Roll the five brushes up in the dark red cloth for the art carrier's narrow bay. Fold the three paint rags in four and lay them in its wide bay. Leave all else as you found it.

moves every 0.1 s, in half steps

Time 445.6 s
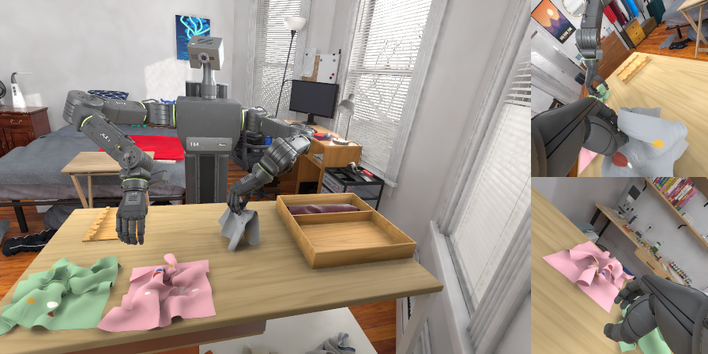C522 R427607393502600494526493404032t513517605i518562605m503562605r489562603l477564592e361539459 L489594418496600499597504524000t513464603i518451605m503453605r490458603l477456592e537556492

L501460504
L501466504
L503474504
L502482502500498500500
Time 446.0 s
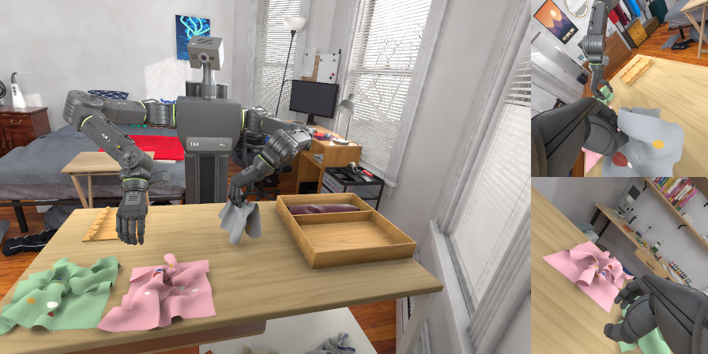C522 R427607393502600494526493404032t513517605i518562605m503562605r489562603l477564592e361539459 L489589419496600499597505525000t513464603i518451605m503453605r490458603l477456592e537554492

L500490502
hold
hold
L501498504
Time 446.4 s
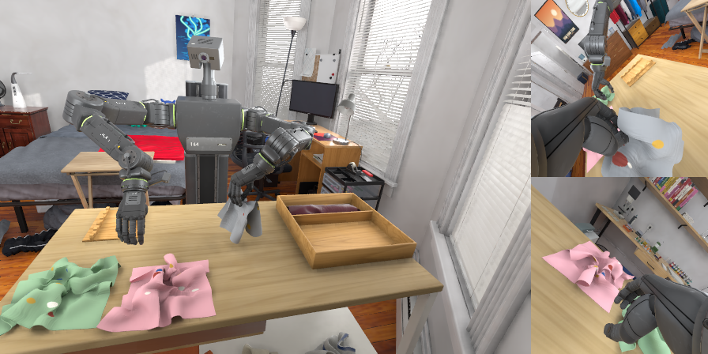C522 R427607393502600494526493404032t513517605i518562605m503562605r489562603l477564592e361539459 L489588419496600499597505526000t513464603i518451605m503453605r490458603l477456592e537553492

hold
hold
hold
hold
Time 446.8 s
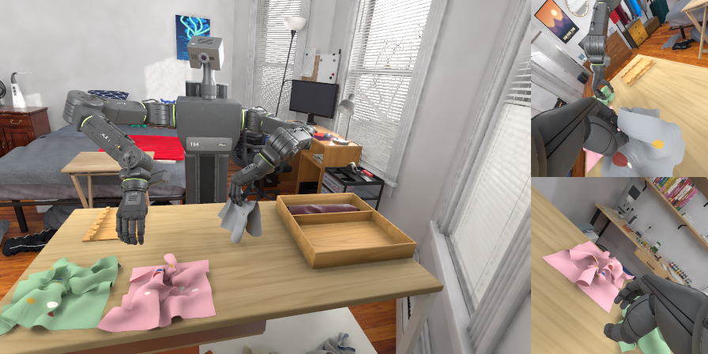C522 R427607393502600494526493404032t513517605i518562605m503562605r489562603l477564592e361539459 L489588419496600499597505526000t513464603i518451605m503453605r490458603l477456592e538553493

hold
hold
hold
hold
hold
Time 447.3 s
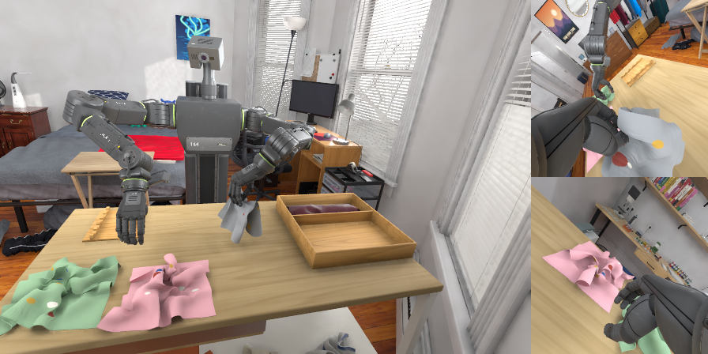C522 R427607393502600494526493404032t513517605i518562605m503562605r489562603l477564592e361539459 L489588419496600499597505526000t513464603i518451605m503453605r490458603l477456592e538553493

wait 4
L505494503498496502500
L513488506496492503500
L526480509495486505500
L539472511495480507500
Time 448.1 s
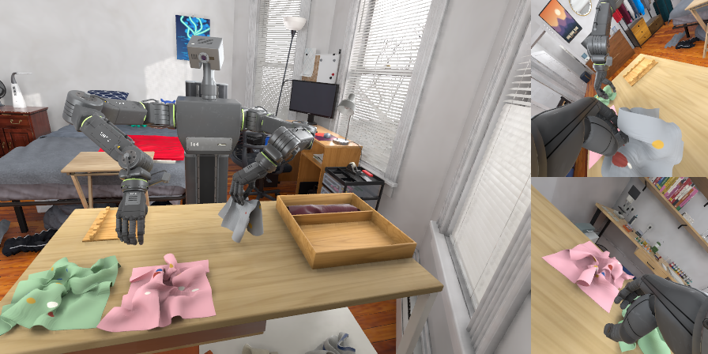C522 R427607393502600494526493404032t513517605i518562605m503562605r489562603l477564592e361539459 L491587419494600497595506529000t513464603i518451605m503453605r490458603l477456592e540553494

L549468513493474507500e546492538
L558466516492470510500e552490547
L562468517490468510500e555492553
L566472518490466510500e553494557
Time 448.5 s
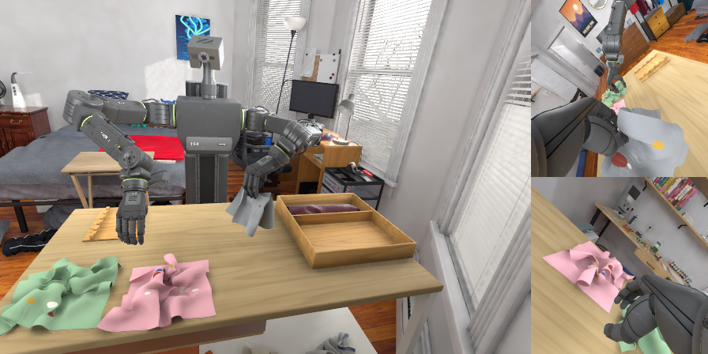C522 R427607393502600494526493404032t513517605i518562605m503562605r489562603l477564592e361539459 L500582421490599492589512543000t513464603i518451605m503453605r490458603l477456592e548552502

L568478516487466508500
L570486515487466508500
L574492515487466508500
L580494514487466508500
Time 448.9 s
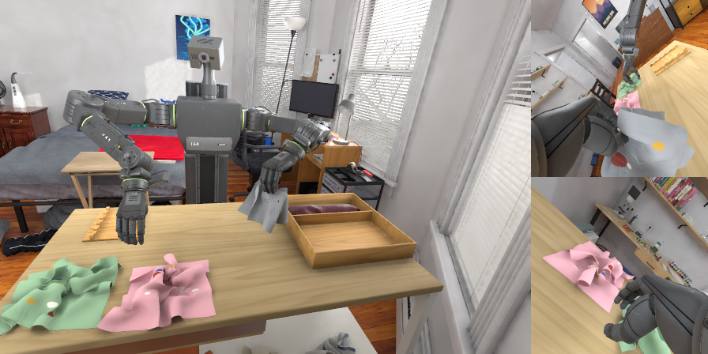C522 R427607393502600494526493404032t513517605i518562605m503562605r489562603l477564592e361539459 L511579423488598483579520559000t513464603i518451605m503453605r490458603l477456592e557552512

L588494512485464509500
L592494513485464509500
L596496513483462507500
L598496512483460507500i498523489e529504566
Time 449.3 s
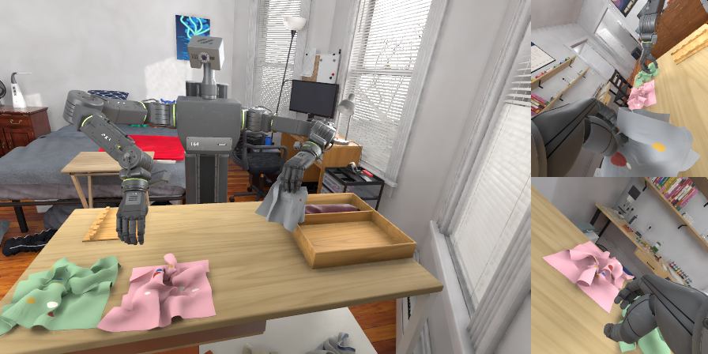C522 R428607393502600494526493404032t513517605i518562605m503562605r489562603l477564592e361539459 L526578424488595472564529571000t513464602i518451605m503453605r490457603l477456592e563554523

L600498510481460506500e526498562
L598496510481460506500e520500561
L596496511480462504500t506467478
L594498511480462504500m502513494r500501499
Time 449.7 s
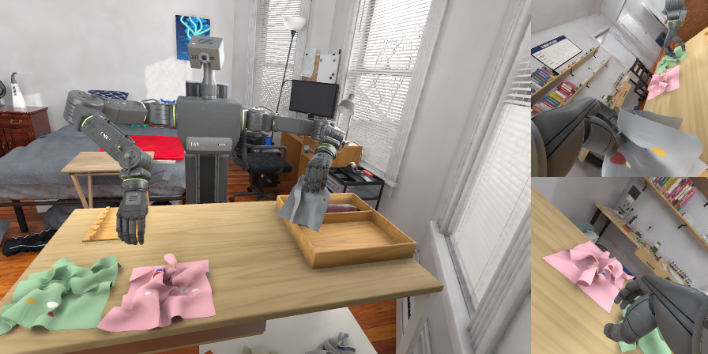C522 R428607393502600494526493404032t513517605i518562605m503562605r489562603l477564592e361539459 L542577425492591460545539580000t513464603i519451605m503452605r490457603l477456592e567554534

L590498512480462502500l500501500
L586500513482462501500m500513494
L584502513482462501500
L583504511480462500500
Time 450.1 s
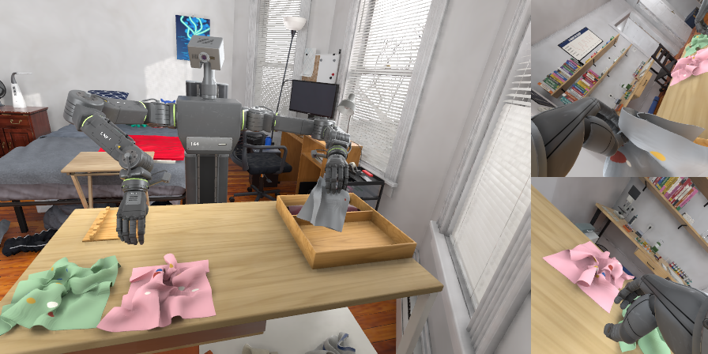C522 R428607393502600494526493404032t513517605i518562605m503562605r489562603l477564592e361539459 L557578426501587450527548583000t513464602i519451606m503452606r490458602l477457592e569554542

L588508512480460500500t505467478i497523489r500501500
L590512512477460498500
L590512512477460496500
L588514512477460496500t506466478i498524488
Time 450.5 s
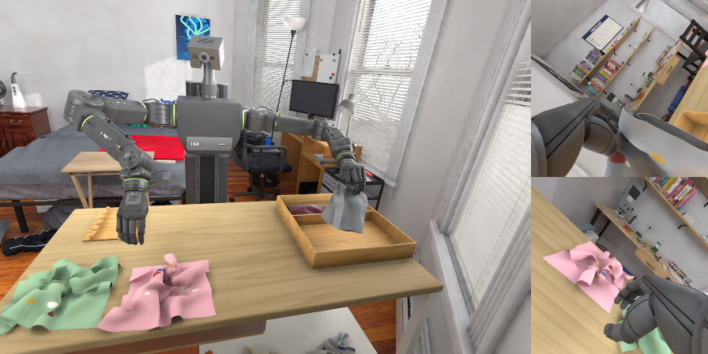C522 R428607393502600494526493404032t513517605i518562605m503562605r489562603l477564592e361539459 L573579428513580441508558581000t512463602i518451606m502453605r489459602l477457592e569556547

L585514511479460494500
L583514511479460494500
L577514510480462493500m503514493r500501500l500501500
L571514509482464493500
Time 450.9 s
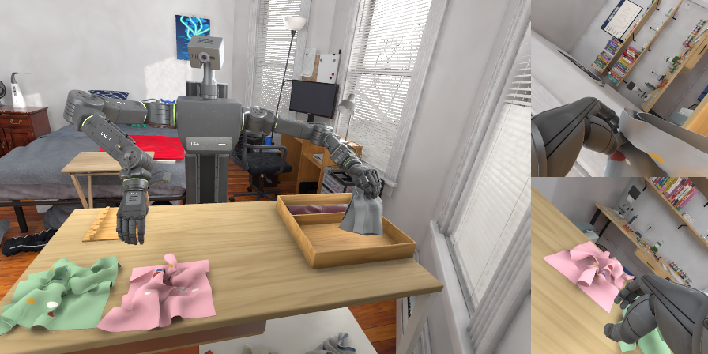C522 R428607393502600494526493404032t513517605i518562605m503562605r489562603l477564592e361539459 L587582429529572437493567574000t513463603i518450606m503452606r489459602l477457592e569563549

L560512507484470493500i498525488e492540491
L550510507487474494500t505466477e492534491
L538508505489480496500e494526489
L523504504493486497500
